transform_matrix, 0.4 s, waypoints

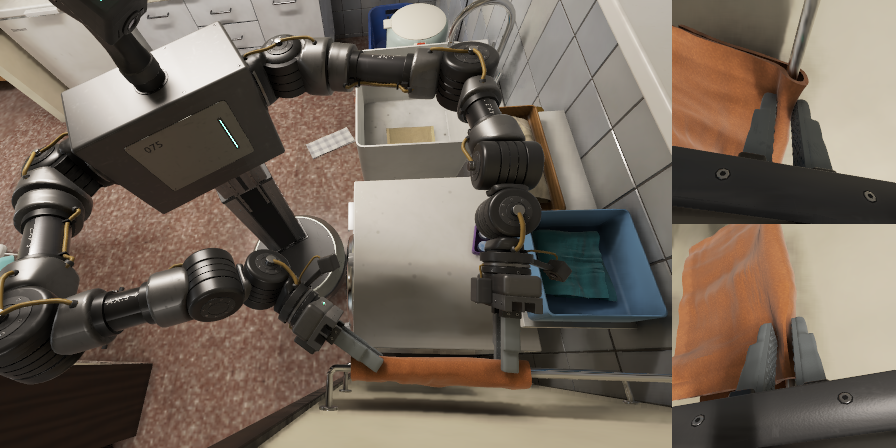R 676 121 534, 88 45 -16, 24 -13 96, 15. L 767 285 535, 80 -54 -26, 23 -13 96, 15. Base. Camera 679 126 1042, -40 9 -91, 47 87 -12
right matrix: -0.412 0.236 0.880 0.676 0.884 -0.127 0.449 0.121 0.218 0.963 -0.157 0.534; gripper: 0.015
left matrix: 0.559 0.231 0.797 0.767 0.829 -0.128 -0.544 0.285 -0.024 0.965 -0.263 0.535; gripper: 0.015
base: 0.000 0.000 0.000

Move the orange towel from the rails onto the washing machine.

right matrix: -0.415 0.224 0.882 0.666 0.885 -0.125 0.449 0.125 0.211 0.966 -0.146 0.538; gripper: 0.012
left matrix: 0.559 0.227 0.798 0.756 0.829 -0.128 -0.544 0.290 -0.022 0.966 -0.259 0.539; gripper: 0.011
